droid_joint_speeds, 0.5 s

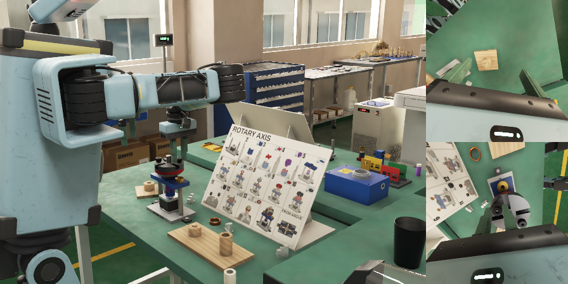R joints 101 17 -103 102 89 -77 -1, 399 -28 195, 0 0 -100, -100 8 0, 25. L joints 79 58 -76 119 78 -92 15, 386 266 202, 0 0 -100, 71 70 0, 106. Torso joints 508. Base. Camera -389 -1135 643, 62 73 -28, 76 -65 -2

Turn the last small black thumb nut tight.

[0.01, 0.00, 0.00, -0.01, 0.01, 0.00, -1.94, 0.78, 0.00, 0.00, 0.00, 0.00, 0.00, 0.00, 0.00, 0.04, -0.001, 0.000, 0.000, 0.000]
